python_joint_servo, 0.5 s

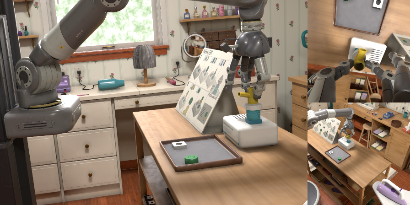R joints 31 48 36 61 -53 94 -133, 729 -147 173, 1 2 -100, -26 97 2, 26, tips 0 -25 175, 30 94 176, 0 25 178, -30 95 176. Torso joints 730. Base. Camera 396 -1305 399, 3 98 -20, 100 -4 -8
arm.servo_j([0.550, 0.833, 0.637, 1.069, -0.929, 1.633, -2.315])
arm.gripper.move(0.026)
arm.move_thumb(0.000, -0.025, 0.175)
arm.move_index(0.030, 0.094, 0.176)
arm.move_middle(0.000, 0.025, 0.178)
arm.move_ring(-0.030, 0.095, 0.176)
torso.move(0.730)
base.move(0.000, 0.000, 0.000)

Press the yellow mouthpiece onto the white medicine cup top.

arm.servo_j([0.569, 0.760, 0.617, 1.084, -0.901, 1.682, -2.216])
arm.gripper.move(0.053)
arm.move_thumb(0.000, -0.039, 0.175)
arm.move_index(0.030, 0.113, 0.166)
arm.move_middle(0.000, 0.037, 0.178)
arm.move_ring(-0.030, 0.115, 0.165)
